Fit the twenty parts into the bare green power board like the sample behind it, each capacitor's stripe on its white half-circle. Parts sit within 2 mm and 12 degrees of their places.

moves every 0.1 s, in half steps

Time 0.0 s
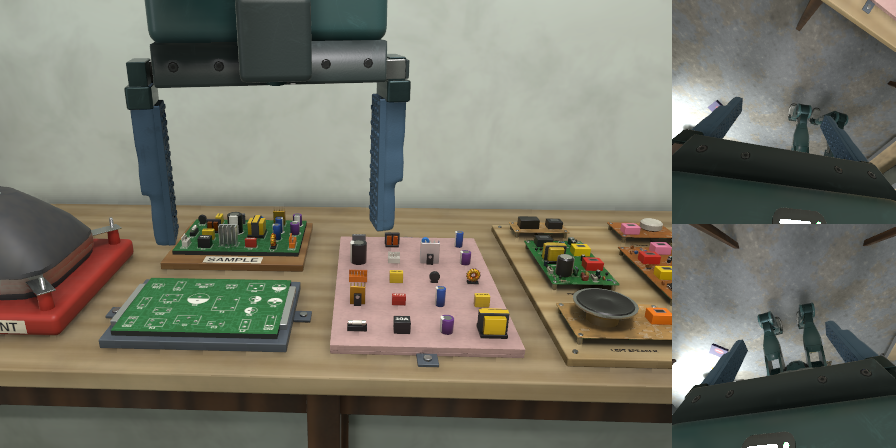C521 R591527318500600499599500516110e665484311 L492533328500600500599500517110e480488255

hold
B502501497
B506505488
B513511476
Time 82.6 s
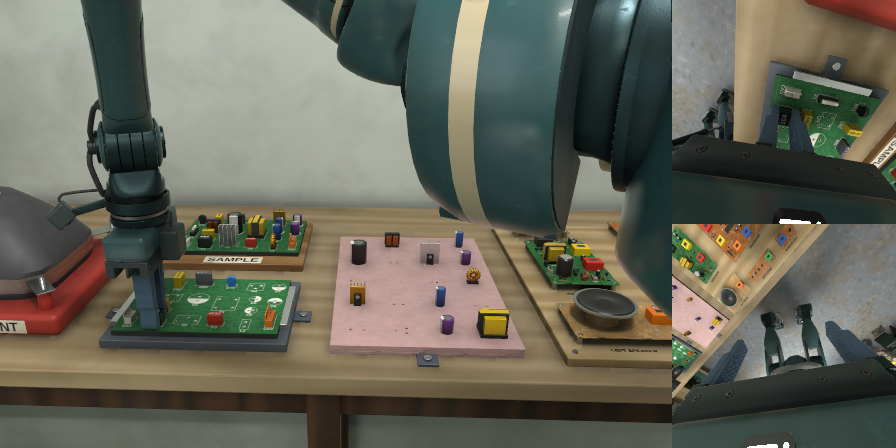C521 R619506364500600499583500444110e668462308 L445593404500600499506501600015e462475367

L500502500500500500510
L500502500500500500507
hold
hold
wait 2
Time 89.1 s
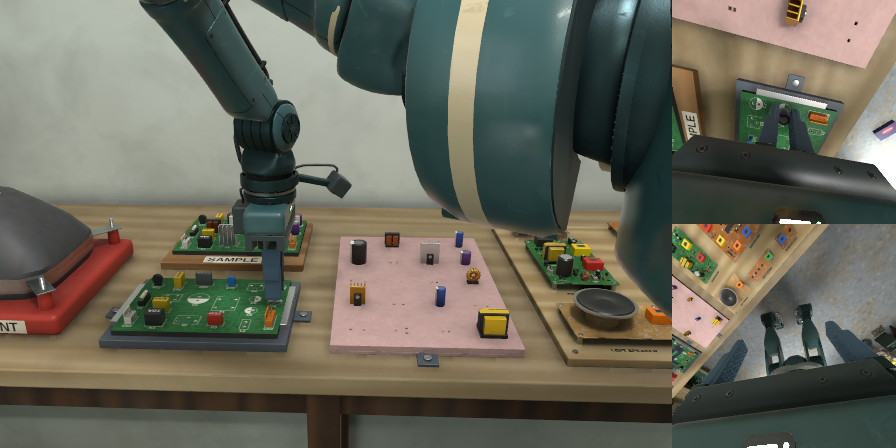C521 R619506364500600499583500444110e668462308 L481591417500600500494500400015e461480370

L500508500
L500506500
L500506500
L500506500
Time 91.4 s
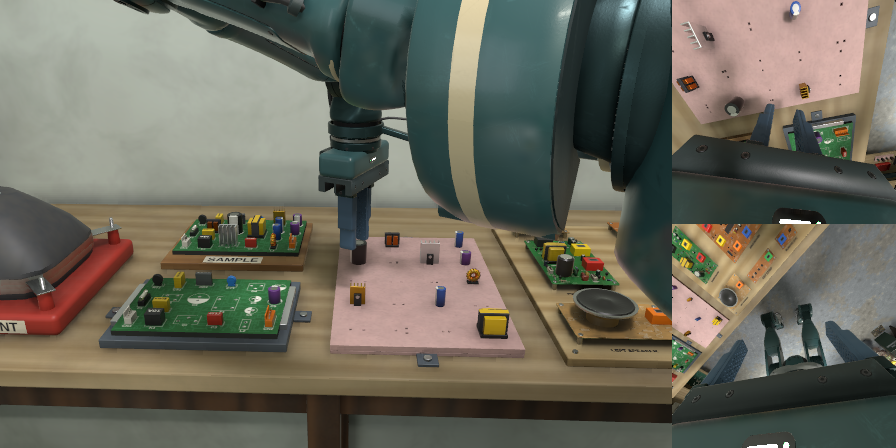C521 R619506364500600499583500444110e668462308 L507578429499600499452499412028e461495380

L570500533501560499500
L571502535500560500500e530668538
L577502537500564500500e560664544
L590502541500570500500e585624552
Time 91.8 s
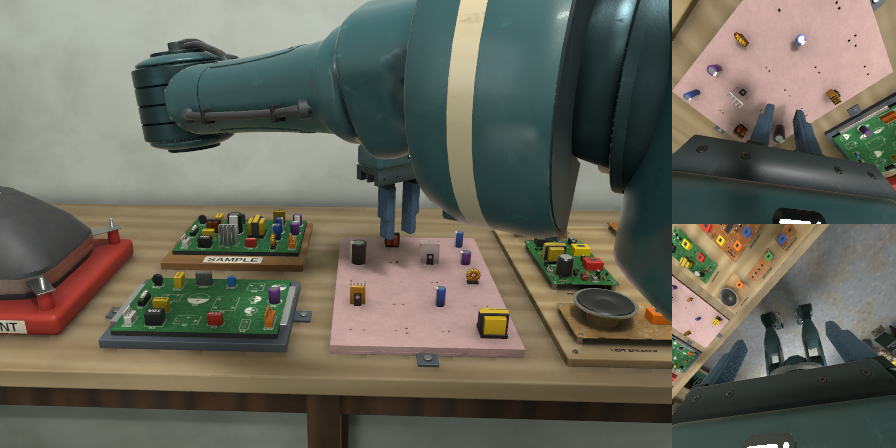C521 R619506364500600499583500444110e668462308 L525579438500600499414500448028e468527389

L600504544500576500500
L603510547503576500500
L590530541503560500500
L568544529500538500500
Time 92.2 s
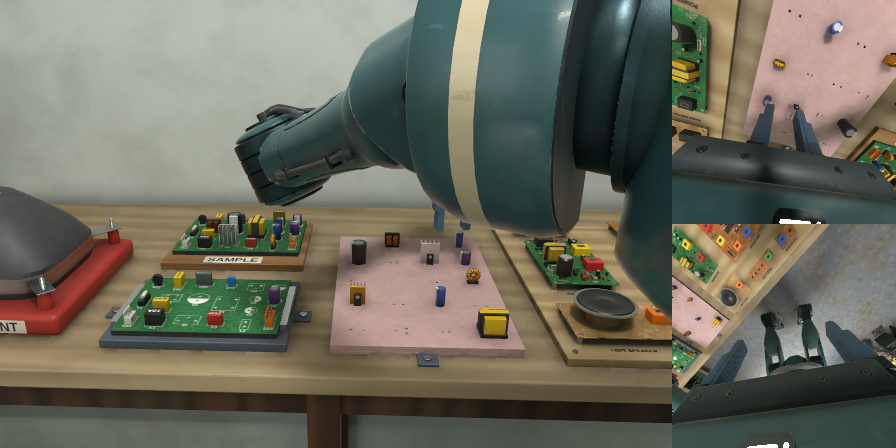C521 R619506364500600499583500444110e668462308 L546581447499600500400499498028e490541400

L536546517500518500500
L512538505
L500522500
hold
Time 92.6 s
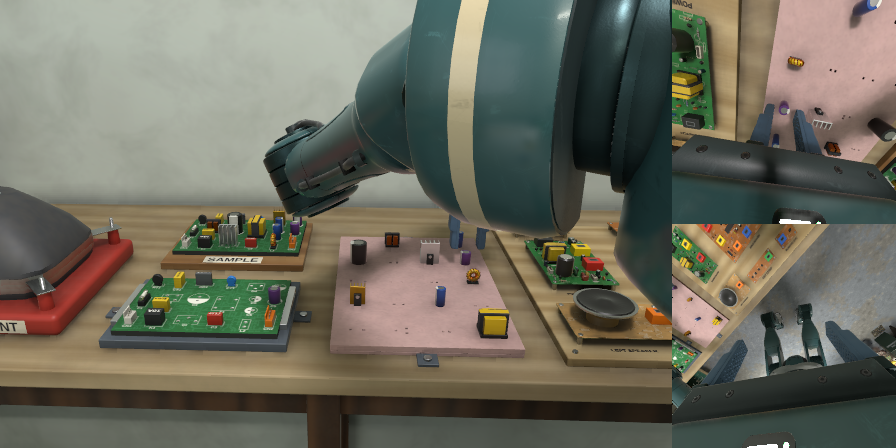C521 R619506364500600499583500444110e668462308 L550589449499600500400499506028e495544401

hold
hold
hold
L499510499
L499522499
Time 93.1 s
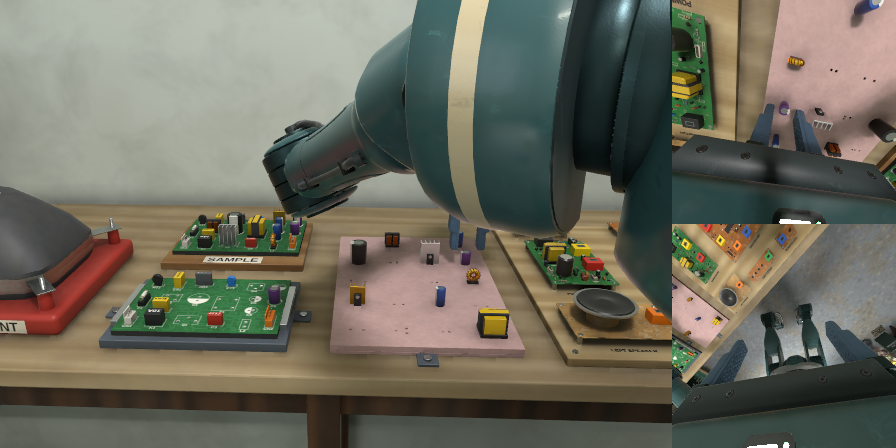C521 R619506364500600499583500444110e668462308 L550590449500600500400500506028e494545400

L500526500
L500524500
L500516500
L500508500500500500483
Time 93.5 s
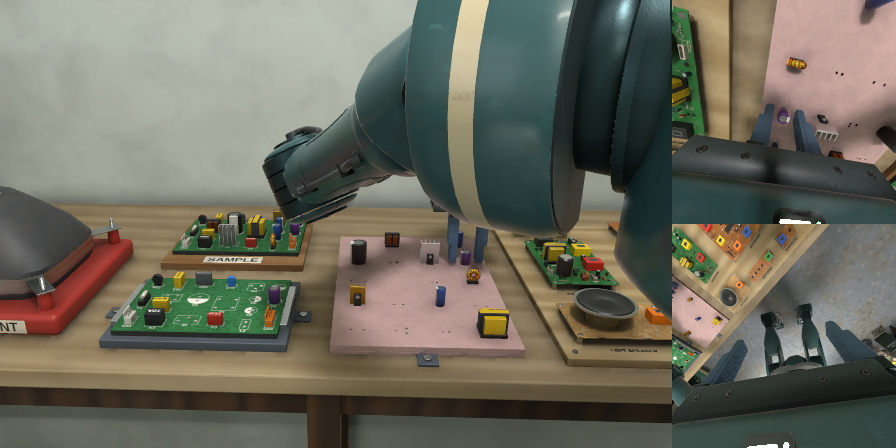C521 R619506364500600499583500444110e668462308 L550595449499600500400499506028e494546400

hold
hold
hold
hold
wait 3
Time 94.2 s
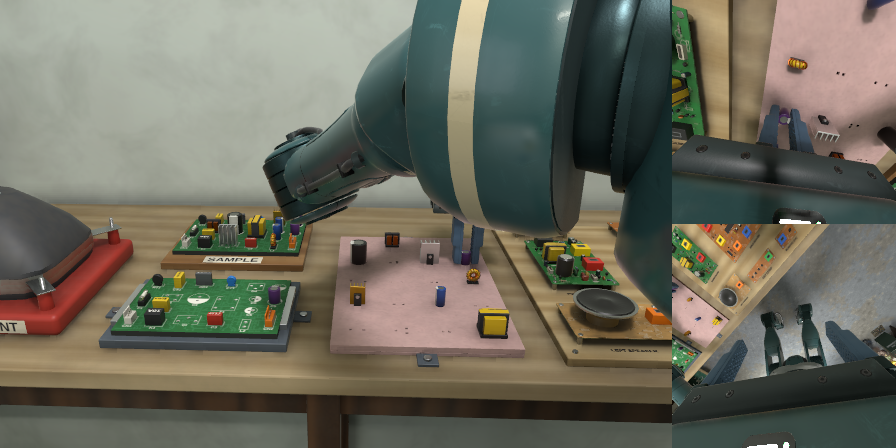C521 R619506364500600499583500444110e668462308 L550595449499600500400499506015e494546400

L500490500
L499476499500498500500
L487454496500492500500
L473434492500482500500
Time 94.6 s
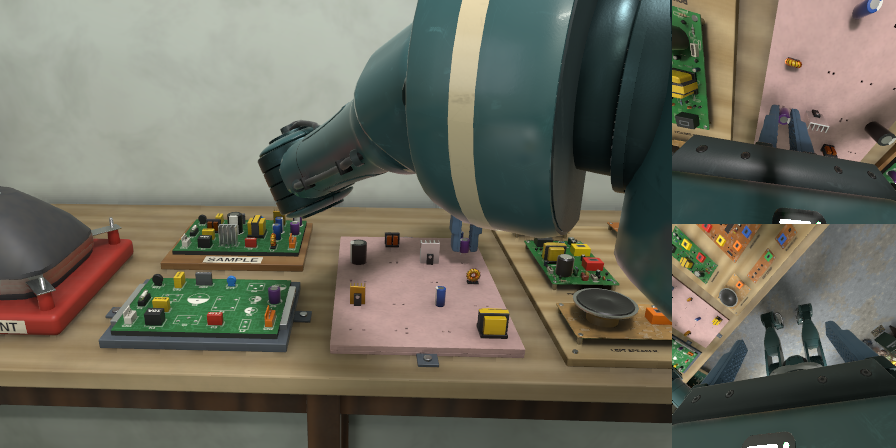C521 R619506364500600499583500444110e668462308 L548588449499600500400499501015e493544400

L444428482500466500500
L416434473500452500500
L398452467499440499500
L392470465497436500500
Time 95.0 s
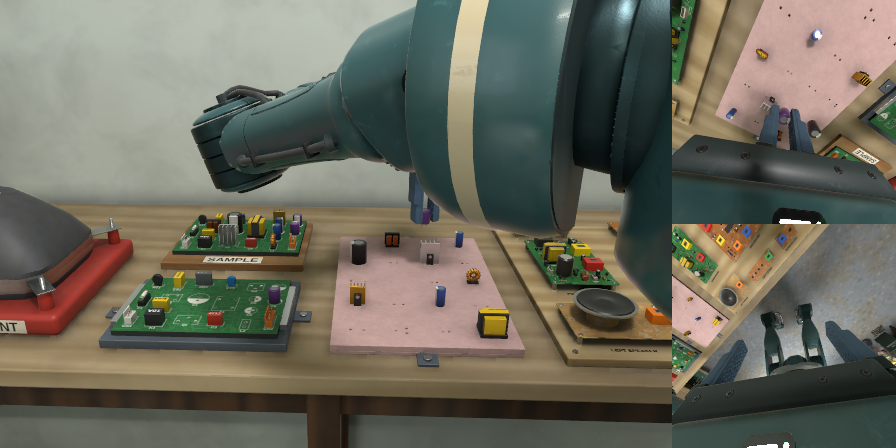C521 R619506364500600499583500444110e668462308 L533576444500600501405500470015e478535394

L405486468499444501500
L419494473500452500500
L429498477500458500500
L425500476500456500500e478326459
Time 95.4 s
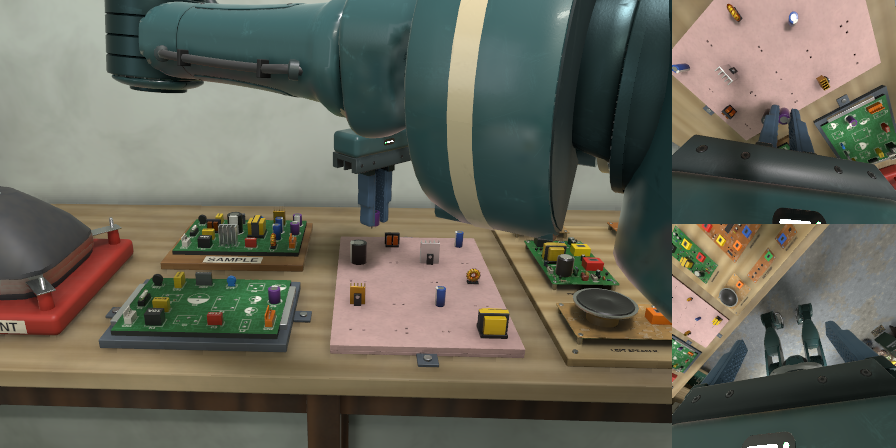C521 R619506364500600499583500444110e668462308 L513574437499600500425500434015e462509384

L412502472500448500500e493352454
L398510470500440500500e493398448
L394526469499436499500
L402544471500436500500
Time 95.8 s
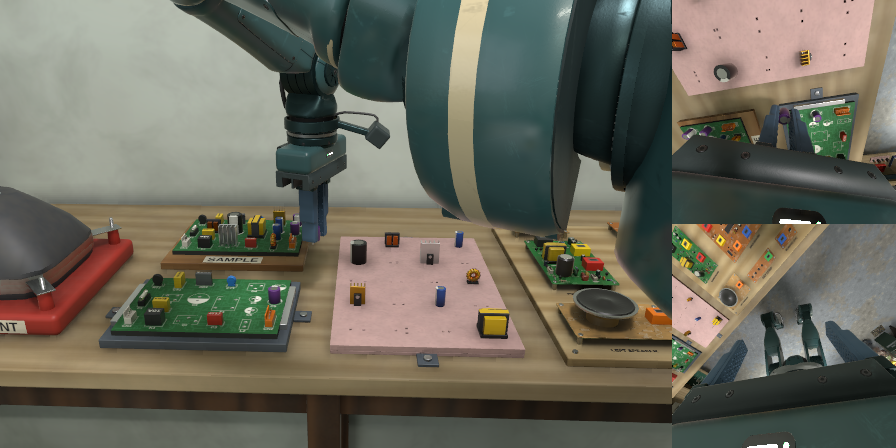C521 R619506364500600499583500444110e668462308 L491578430500600500462500407015e461485374

L424558477500442500500
L450560484499454501500
L473550492499468501500
L490532496500482500500
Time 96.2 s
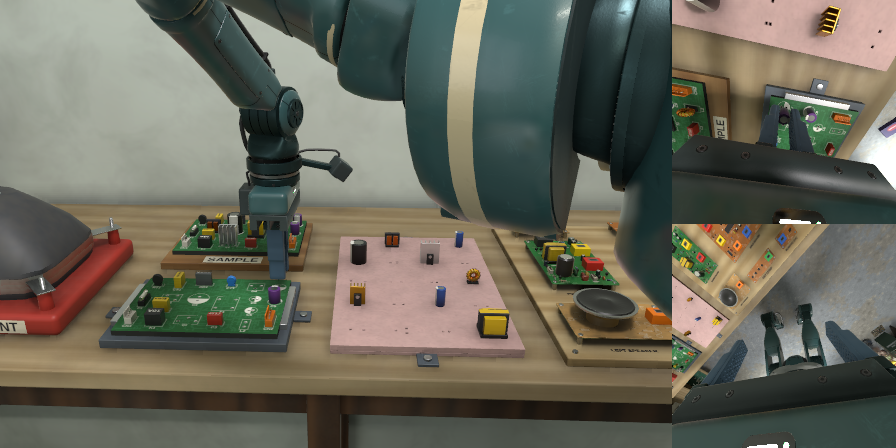C521 R619506364500600499583500444110e668462308 L481590427500600499492499400015e461485374

L499514499
hold
L500500500499500501500
hold
